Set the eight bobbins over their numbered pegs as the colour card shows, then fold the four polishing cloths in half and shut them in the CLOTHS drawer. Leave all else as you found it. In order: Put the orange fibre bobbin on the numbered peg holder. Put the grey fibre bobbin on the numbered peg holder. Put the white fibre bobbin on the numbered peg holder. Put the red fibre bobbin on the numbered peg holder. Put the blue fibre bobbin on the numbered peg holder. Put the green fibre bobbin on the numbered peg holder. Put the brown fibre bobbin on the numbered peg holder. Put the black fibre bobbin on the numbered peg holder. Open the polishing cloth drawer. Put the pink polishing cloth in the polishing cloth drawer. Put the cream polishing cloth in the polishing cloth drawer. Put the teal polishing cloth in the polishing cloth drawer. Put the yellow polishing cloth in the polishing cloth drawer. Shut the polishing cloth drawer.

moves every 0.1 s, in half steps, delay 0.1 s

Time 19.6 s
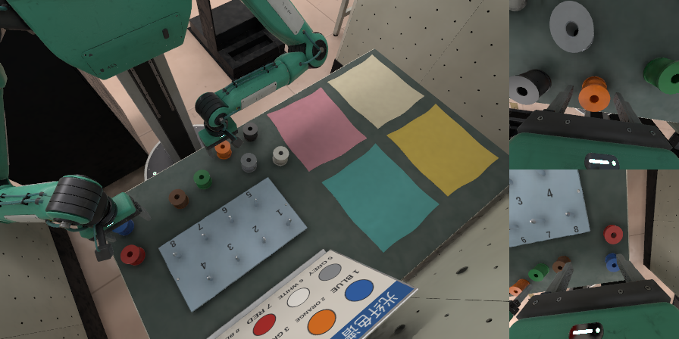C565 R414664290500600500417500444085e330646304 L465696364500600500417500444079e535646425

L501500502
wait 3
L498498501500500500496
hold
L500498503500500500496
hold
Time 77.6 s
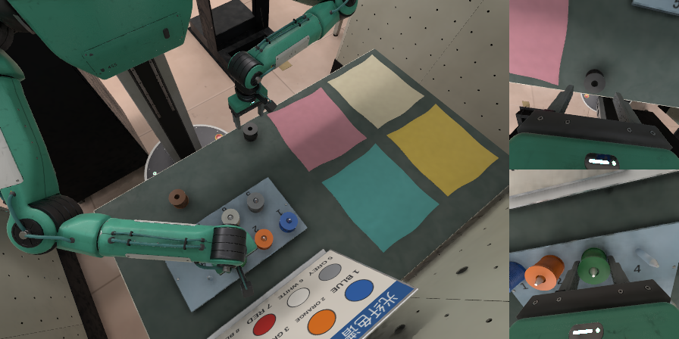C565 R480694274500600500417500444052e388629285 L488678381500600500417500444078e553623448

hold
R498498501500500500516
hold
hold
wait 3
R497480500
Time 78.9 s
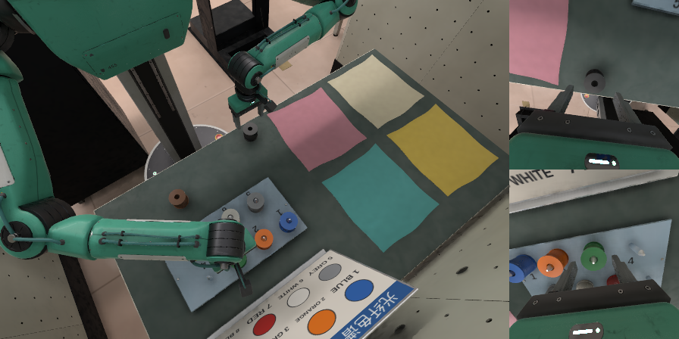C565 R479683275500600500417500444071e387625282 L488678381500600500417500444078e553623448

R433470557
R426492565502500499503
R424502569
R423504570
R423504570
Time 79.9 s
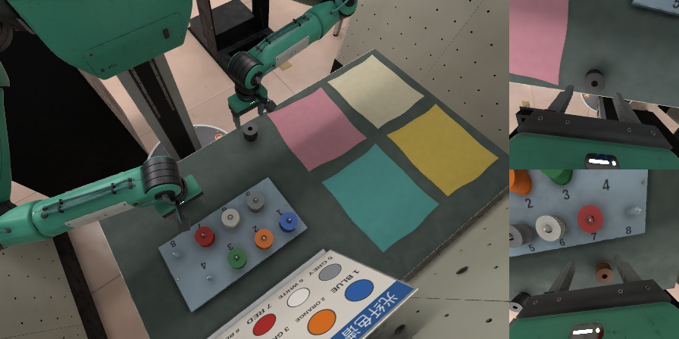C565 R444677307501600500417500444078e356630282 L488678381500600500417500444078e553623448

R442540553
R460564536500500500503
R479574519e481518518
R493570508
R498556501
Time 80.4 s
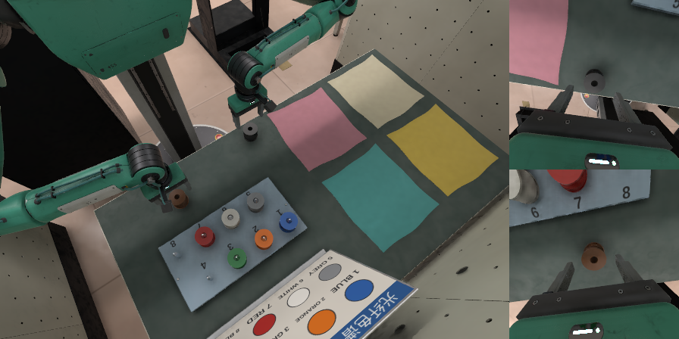C565 R432688319500600500417500444081e345635288 L488678381500600500417500444078e553623448

R498538501
R498518501500500500500
hold
hold
hold
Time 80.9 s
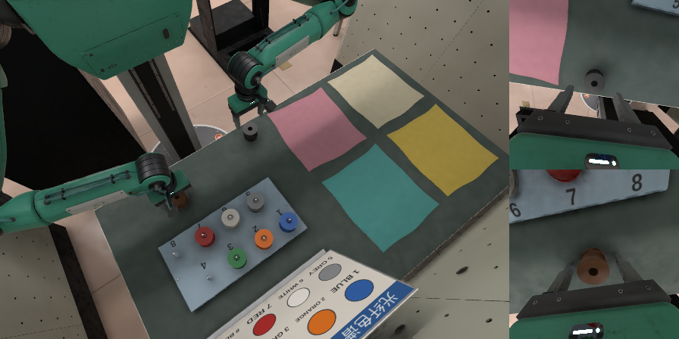C565 R432697319500600500418500443081e345637290 L488678381500600500417500444078e553623448

hold
hold
R501498502
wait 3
R498500501500500500496
hold
R498498501500500500496
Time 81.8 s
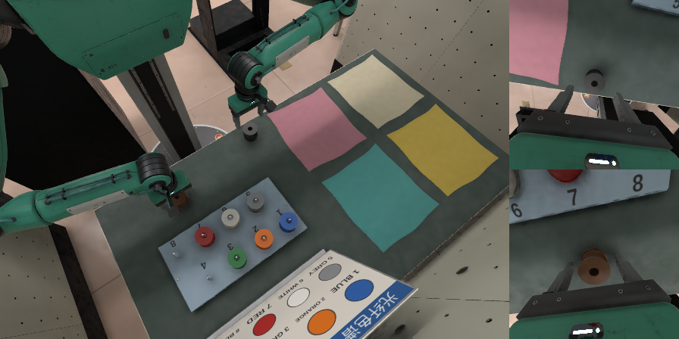C565 R432697319500600500417500443076e345637290 L488678381500600500417500444078e553623448

R498498501
R498498501500500500496
hold
R498498501500500500496
hold
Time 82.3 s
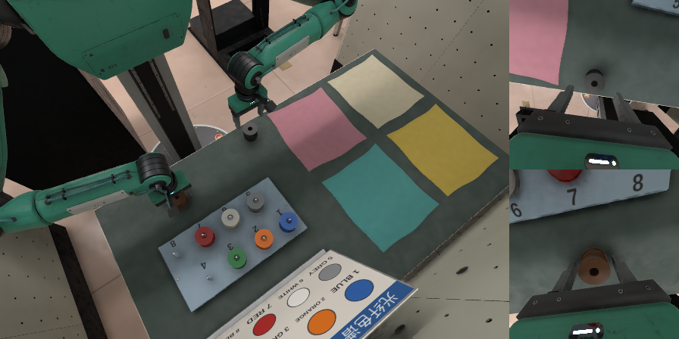C565 R432697319500600500418500443068e345637290 L488678381500600500417500444078e553623448

R498500501500500500496
hold
R498498501500500500496
hold
R500498500499500498496
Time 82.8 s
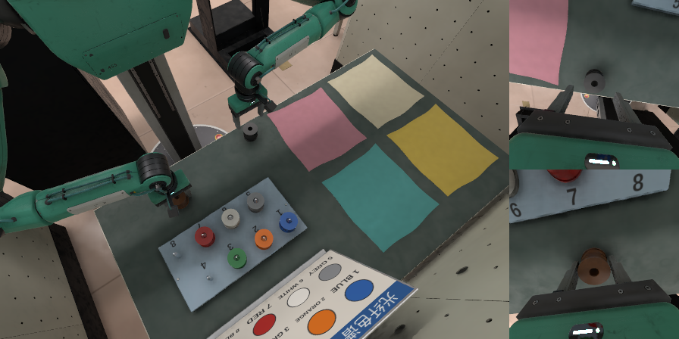C565 R432697319500600500418500443056e345637290 L488678381500600500417500444078e553623448

hold
R498500501500500500496
hold
R498500501500500500496
hold
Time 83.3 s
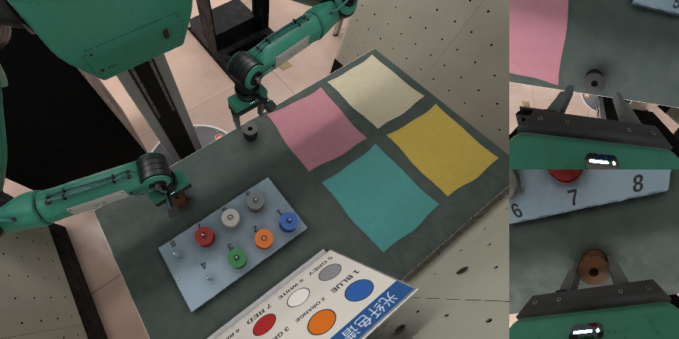C565 R432697319500600500418500443050e345637290 L488678381500600500417500444078e553623448

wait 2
R497478500
R496456501
R498430501
R502416496
R513414475
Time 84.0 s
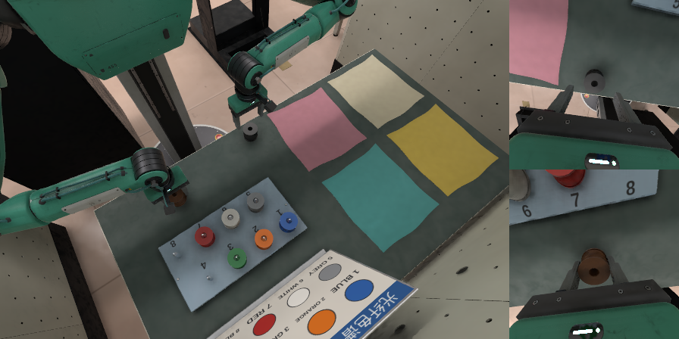C565 R432689319500600500417500444050e345635288 L488678381500600500417500444078e553623448

R523426452e524462469
R536452429e525464470
R544478413e526470478
R547492408e528478481
R547492408
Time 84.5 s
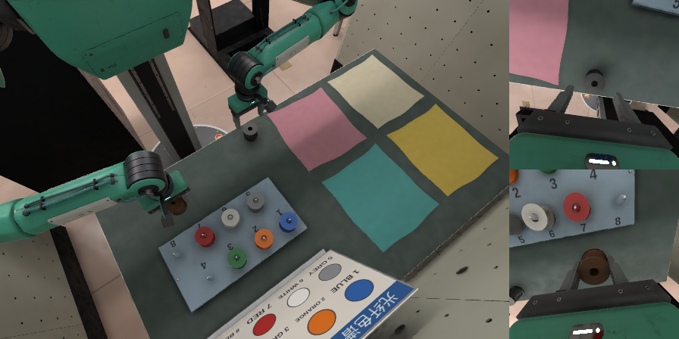C565 R439674305500600500418500443050e351627281 L488678381500600500417500444078e553623448

R547494408
R546494406
R546494406
R546492409
R544492413
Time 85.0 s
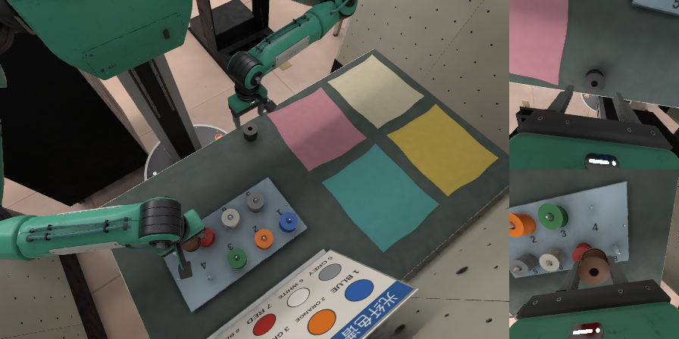C565 R452673280500600501417500443050e359623277 L488678381500600500417500444078e553623448

R538494425
R530496441
R519498460
R510496480
Re508492497
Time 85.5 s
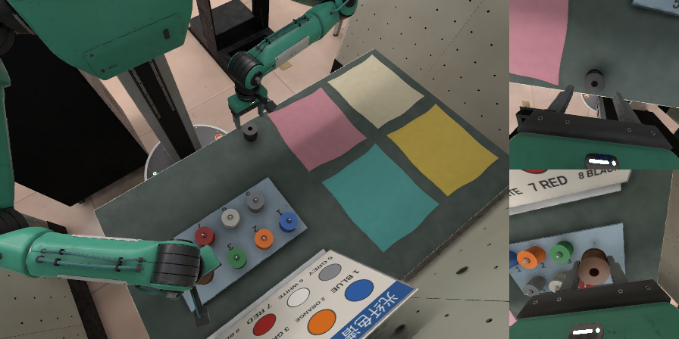C565 R461672262500600500417500444050e369620276 L488678381500600500417500444078e553623448

hold
hold
R497508500
R497518500
R498530501
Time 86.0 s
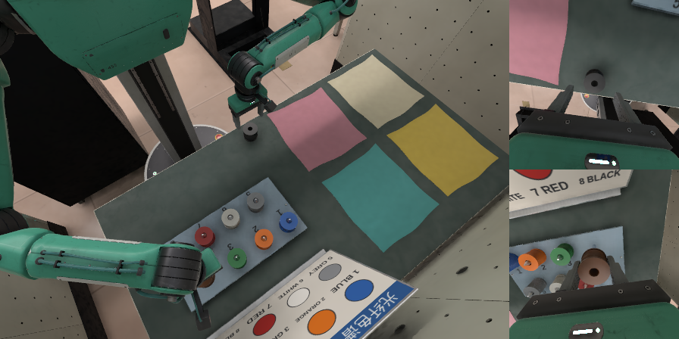C565 R461673261500600500417500444050e370619275 L488678381500600500417500444078e553623448

R498536501
R497540502
R498538501
R498538501
R500538503
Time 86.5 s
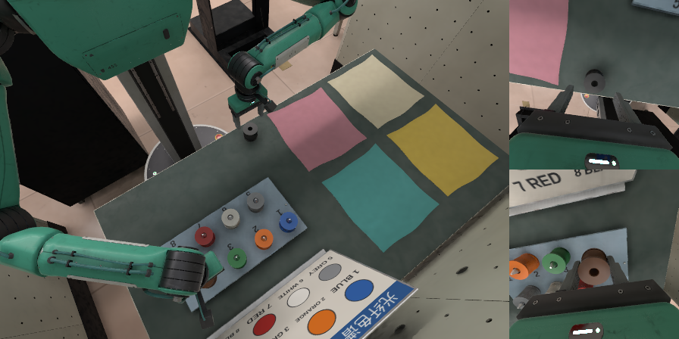C565 R461682261500600500417500444050e370623278 L488678381500600500417500444078e553623448

R498540501
R498538501
R498530501
R498520501
R498508501
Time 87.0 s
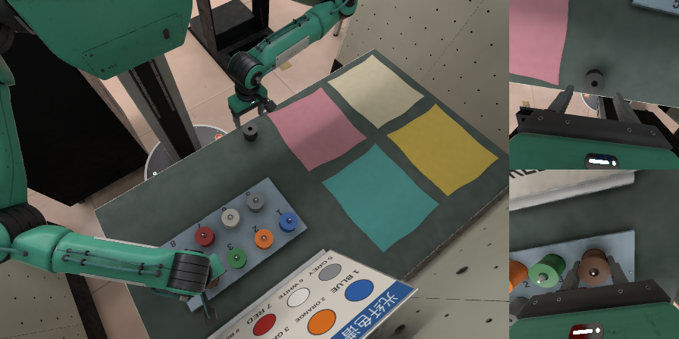C565 R461693261500600500417500444050e371627280 L488678381500600500417500444078e553623448

hold
hold
R498498501500500500518
hold
hold
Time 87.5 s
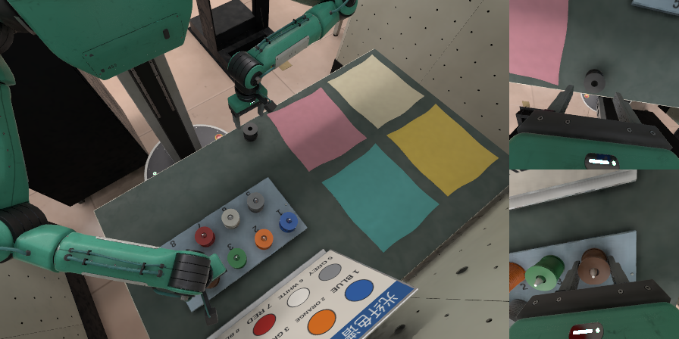C565 R461694261500600500417500444063e371627280 L488678381500600500417500444078e553623448

hold
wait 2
R498482501 L498502501
R498462501 L498504501
R497442500e498474484 L498508501
R492430503 L498510501
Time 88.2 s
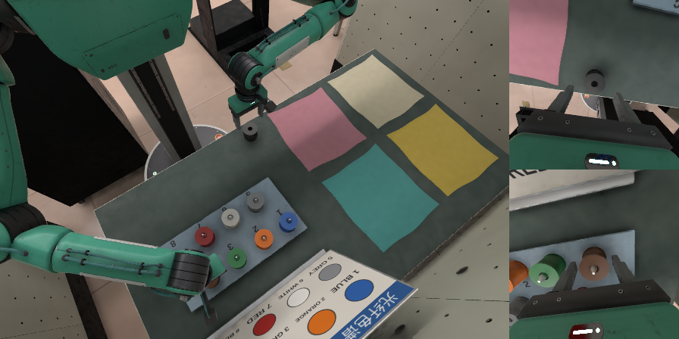C565 R461691261500600500417500444068e371626280 L488679381500600500417500444078e553623448

R472428507 L498514501
R450436514 L498514501
R426460519 L497514502
R410484524 L496516501
R401498526 L497516500
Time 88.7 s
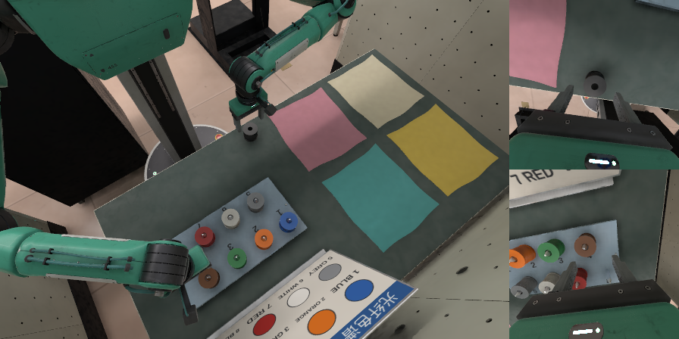C565 R453675264500600500417500443068e360620276 L488683381500600500417500444078e552624449

R401500526 L498516501
R401500526e405482511 L498516501
R404500527 L500516503
R404500527 L500516500
R402500528 L501516502
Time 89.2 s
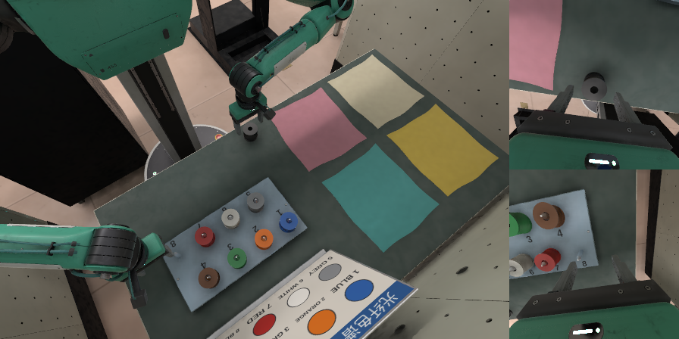C565 R428675270500600499418500443068e335617279 L488687381500600500417500444078e551626449

R401500526 L498516501
R401500526 L500516503
R404500527 L498516501
R405498528 L501514502
R407498527 L498514501
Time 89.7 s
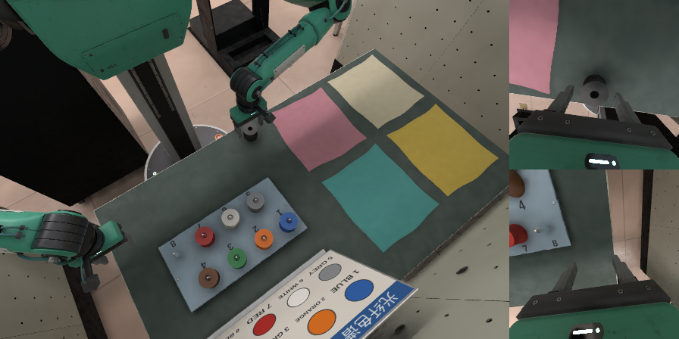C565 R402675277500600500417500443068e311608287 L488692381500600500417500444078e550627450

R410498524 L500514503
R419500523 L500514503
R434500519 L501512502
R451498515 L500508500
R465498510 L500504500
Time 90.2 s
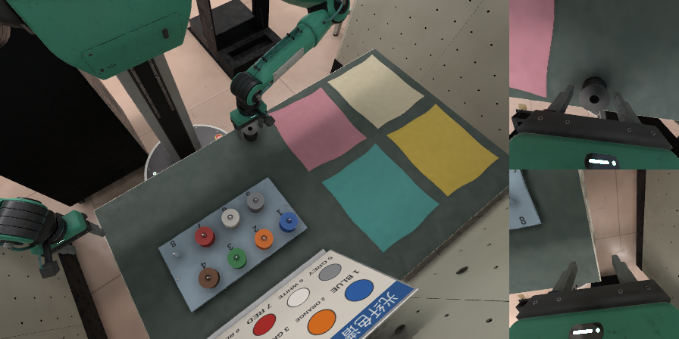C565 R381675283500600500418500443068e293593296 L488695381500600500417500444078e549628450

R482498506 L500502503
hold
hold
hold
hold
L500498500500500500496
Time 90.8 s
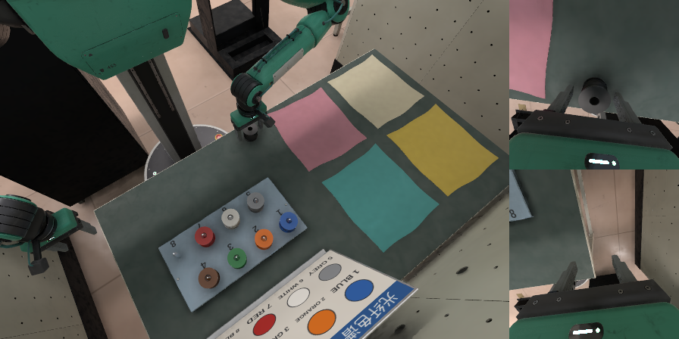C565 R376675285500600500418500443068e290589299 L488696381500600500417500444078e549628450

hold
L500500503500500500496
L500500503
L500500503500500500496
hold
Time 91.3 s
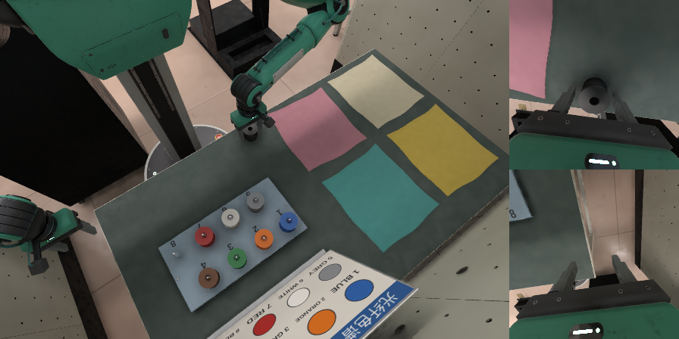C565 R376675285500600500418500443068e290589299 L488696381500600500417500444066e549628450

L500498503498500501496
hold
L501498502500500500496
hold
L500500500500500500496
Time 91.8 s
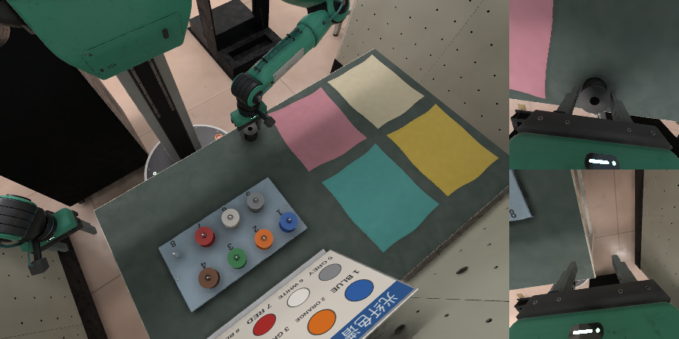C565 R376675285500600500418500443068e290589299 L488696381500600500417500444058e549628450

L498500501
L500500503500500500496
L500498503
L500498503500500500496
hold
hold
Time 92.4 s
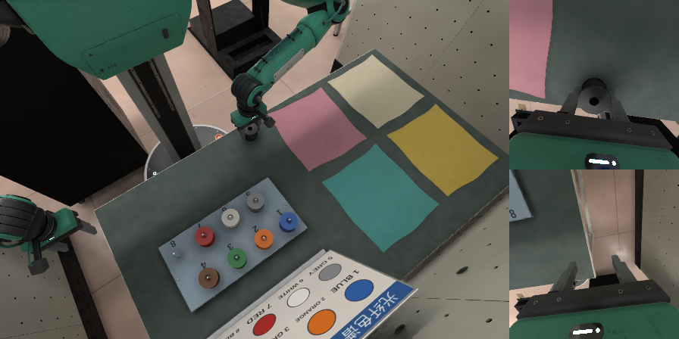C565 R376675285500600500418500443068e290589299 L488696381500600500417500444051e549628450

hold
L500484503
L500466503
L500448500e514482492
L500436500e515480486
L494426489e513486475
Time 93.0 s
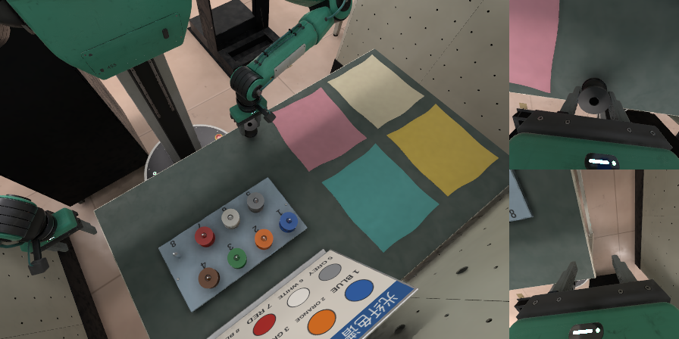C565 R376675285500600500418500443068e290589299 L488689381500600500417500444051e551626450

L487422477
L473440450
R498500501 L463466427
L457484412
L457492409
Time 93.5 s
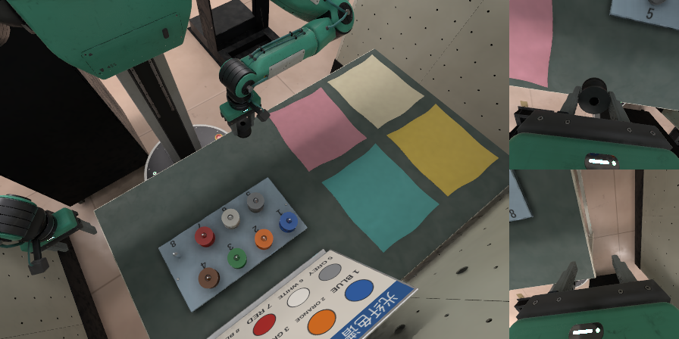C565 R376675285500600500417500443068e290589299 L482674369500600500417500444051e551629435

L456496410
L456496410e463520397
L456496410e463508397
L456494410e472486395
L456496410e470482399
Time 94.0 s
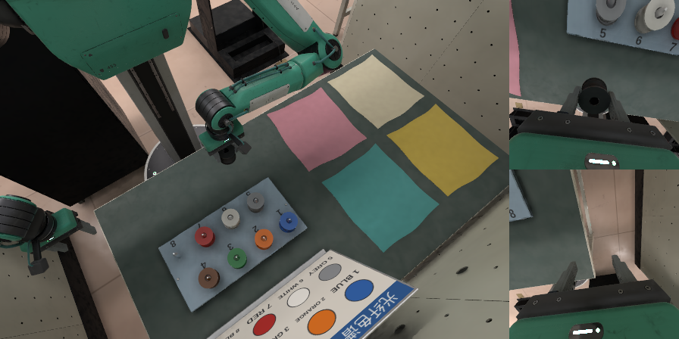C565 R376675285500600500418500443068e290589299 L470674345500600501417500444051e541636407

L458496411e460488410
L457496412e452496418
L457494412
L457494412
L457494409
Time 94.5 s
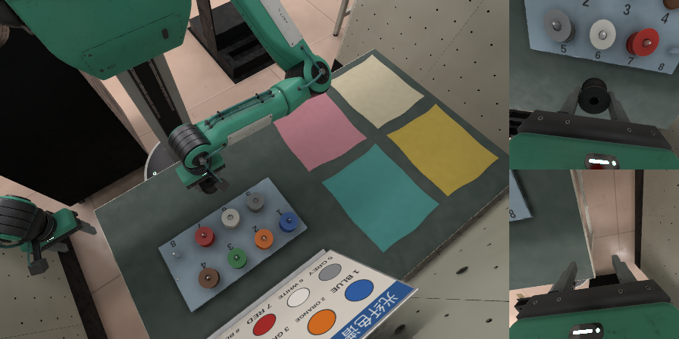C565 R376675284500600500418500443068e290589299 L459673321500600501417500444051e529633383

L457494409
L457496409
L457494412
L458496414
L462494418e437472442
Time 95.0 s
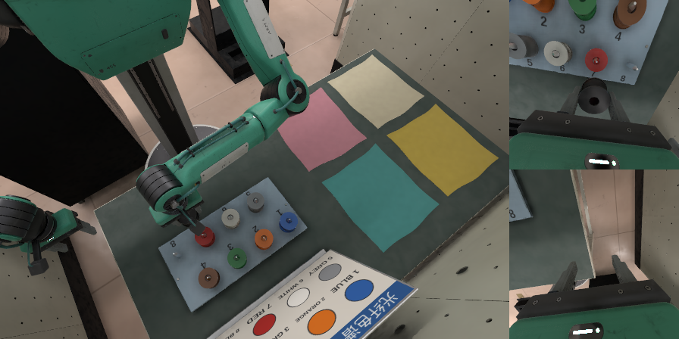C565 R376675284500600500418500443068e290589299 L447672297500600501417501444051e513629365

L465494426e441470447
L471496437e447474458
L475496448e451478467
L482496461
L488496474
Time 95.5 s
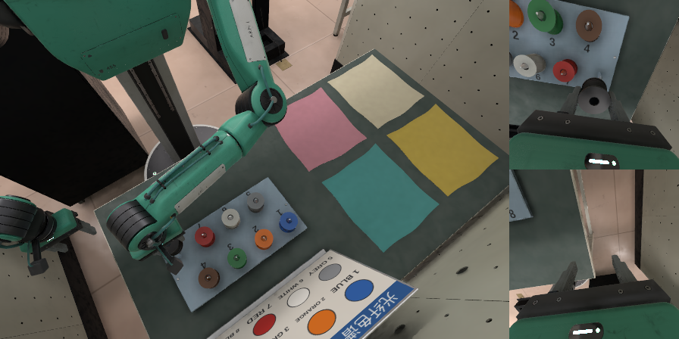C565 R376675284500600500418500443068e290589299 L439672280500600501417500444051e498623353

L495498486
hold
hold
hold
hold
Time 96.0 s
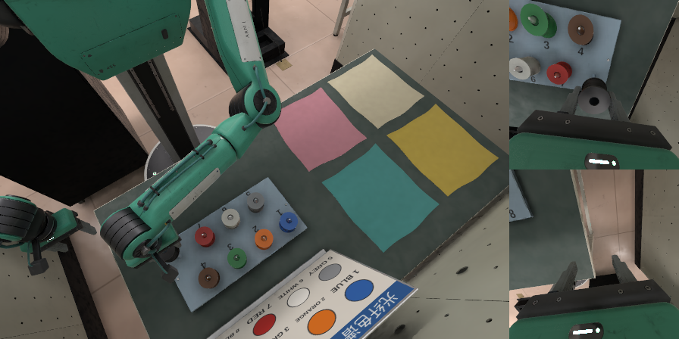C565 R376675285500600500418500443068e290589299 L437672277500600500417500444051e494621351

L502508503
L502518503
L502530503
L502534503
L501538504
L501538504
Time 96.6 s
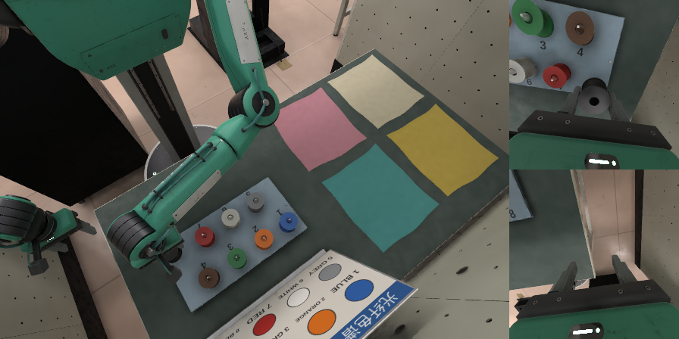C565 R376675284500600500418500443068e290589299 L438677277500600500417500444051e493623352

L500538503
L501536502
L500538503
L500536503
L500528503
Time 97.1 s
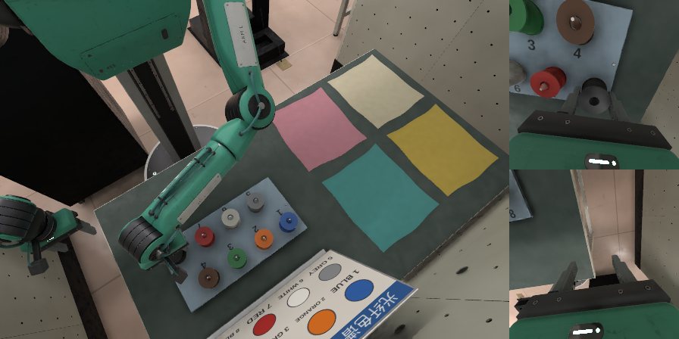C565 R376675284500600500418500443068e290589299 L438688277500600500417500444051e491627354

L501520502
L500510503
L500502503
hold
hold
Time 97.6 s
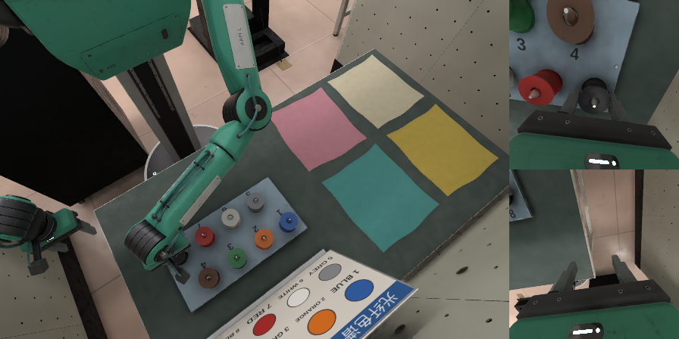C565 R376675284500600500418500443068e290589299 L438693277500600500417500444051e489629354

L501498504500500500517
hold
hold
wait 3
L501480502e504488492
L501462502e510482490
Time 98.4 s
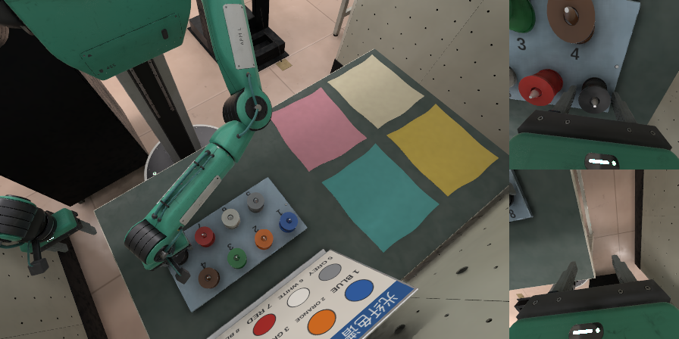C565 R376675284500600500418500443068e290589299 L438693277500600500417500444068e489629354

L501442502e513478490
L502434506e515478491
L514428515500510500500
L527430525500520500497
L540448535500530500500
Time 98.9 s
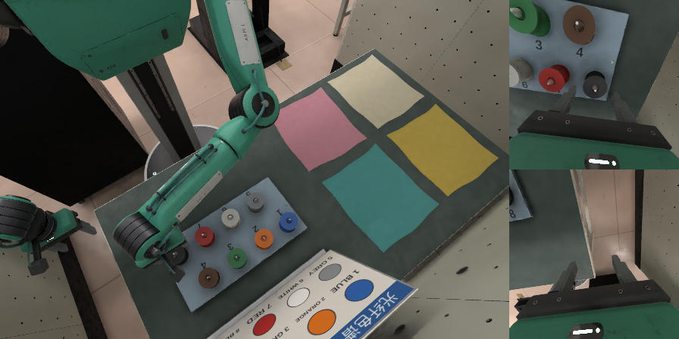C565 R376675284500600500418500443068e290589299 L439680278500600500416500446068e495624353

L549472543500534500500
L554488547500538500500
L551492546502538499497
L550494545502538499500
L551494546500538500500e557490531
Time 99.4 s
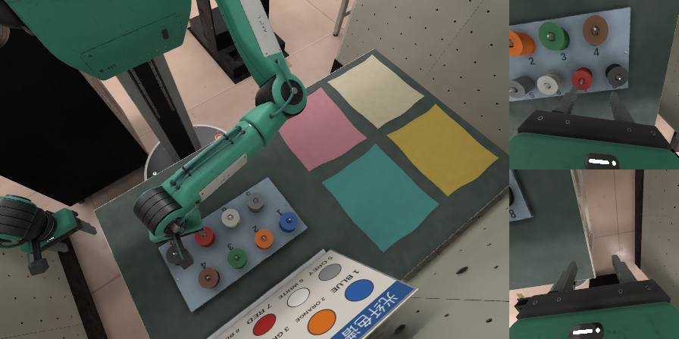C565 R376675285500600500418500443068e290589299 L451672288500600499403500474062e511623359

L551494546500538500500e559486533
L552492548502538499497
L551492546503538500500
L551492546501538502500
L551494546500538500500
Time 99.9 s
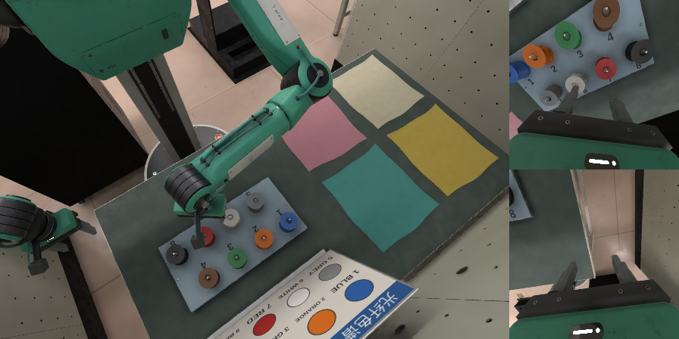C565 R376675285500600500418500443068e290589299 L464671299500600500400500508059e526620369

L551494546500538500497
L551494546500538500500
L551492546502538499500
L551492546502538499500
L553494545500538500497
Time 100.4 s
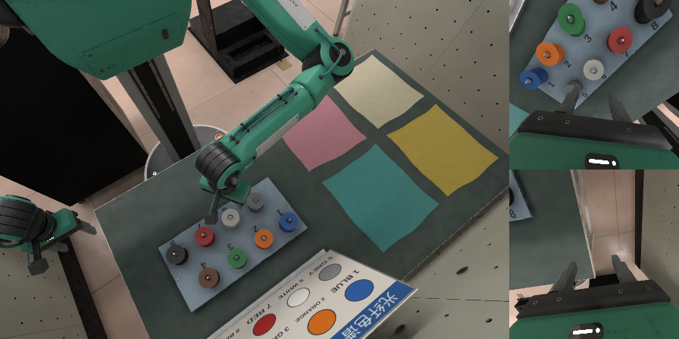C565 R376675285500600500418500443068e290589299 L477669310500600500409500542056e539616380

L553494545500538500500e542474548
L550494545500538500500
L546492543500536500500
L544494540500532500500
L537494532500526500500
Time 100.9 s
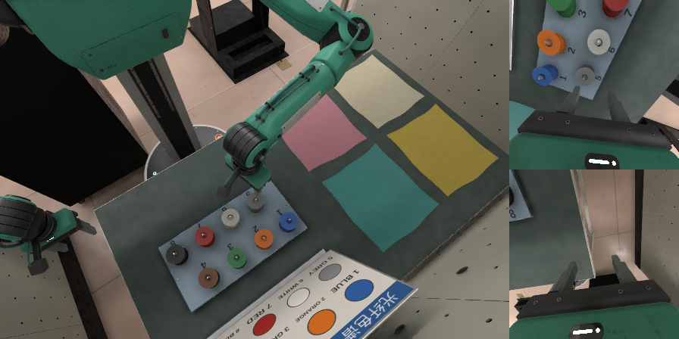C565 R376675284500600500418500443068e290588299 L491668321500600500429500570053e550611393

L529496528502522499497
L523496523502516499500
L516498518500512500500
hold
L504498505500502500500
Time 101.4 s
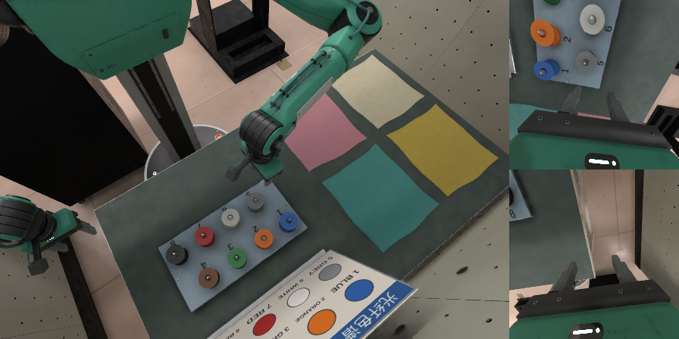C565 R376675284500600500418500443068e290588299 L498667327500600500443500582050e555608401

hold
hold
hold
B499505500
B497513500
B495523500
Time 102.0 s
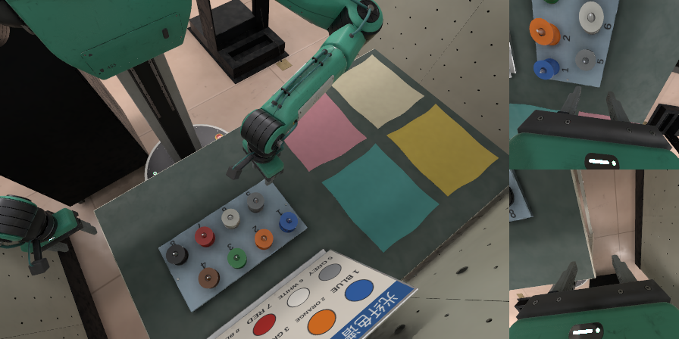C565 R376675285500600500418500443068e290588299 L499667328500600500443500582050e555607402

B492532500
B490541500
B488548500
B487555499
B486560499
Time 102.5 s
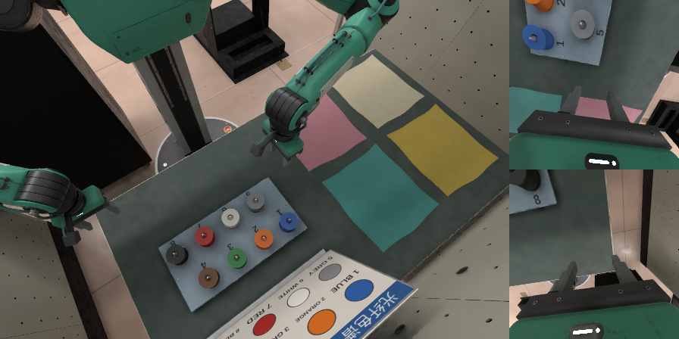C565 R391675301500600500418500443068e303589312 L513667344500600500443500582050e568607416

B485565500
B484568500
B483571500
B483571500
B483569500
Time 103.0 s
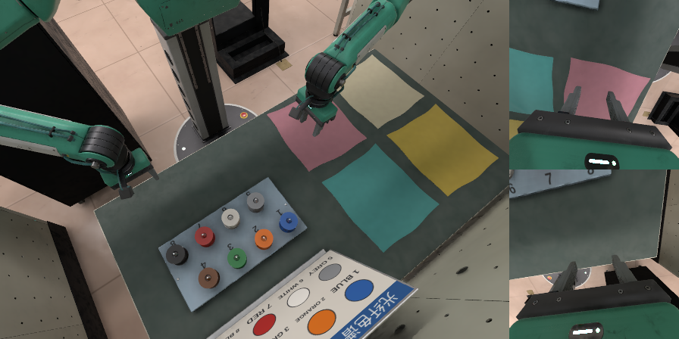C565 R415675327500600500417500444068e326589338 L537667370500600500444500583050e591607441

B484567500
B485563500
B486558500
B488552499
B489545500
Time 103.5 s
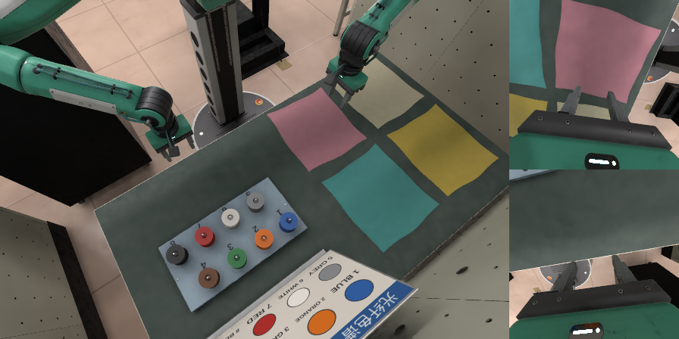C565 R438675352500600500417500444068e349589364 L560667395500600500444500583050e615607466

B491536500
B493528500
B496519500
hold
R497500500 L497500500
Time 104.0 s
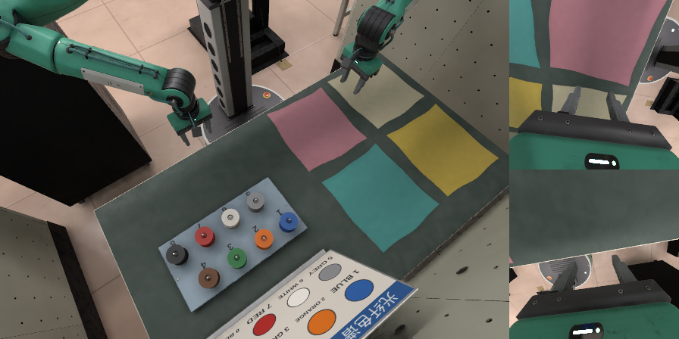C565 R449675364500600500417500444068e362589377 L571667407500600500444500583050e627607480

hold
hold
hold
hold
hold
